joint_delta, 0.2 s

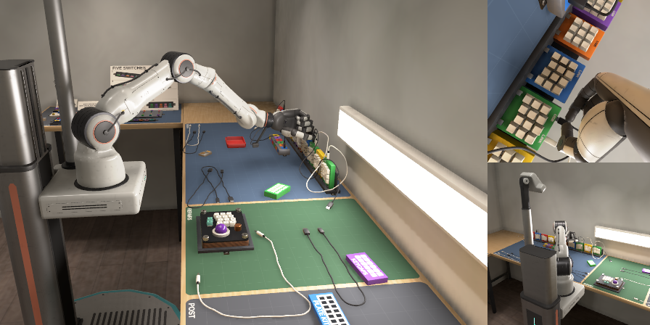R joints -36 57 73 76 -53 -115, 866 320 132, 73 -66 -19, 66 75 -6, 0, tips 25 52 156, 26 77 156, 10 64 89, -15 62 79, -32 60 72. Torso joints 498. Base. Camera 350 -1356 659, 12 93 -35, 99 -13 1

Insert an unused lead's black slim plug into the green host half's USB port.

R498513490509486512501t505533476i505475485m500500499r500500500l501500500 B500500500
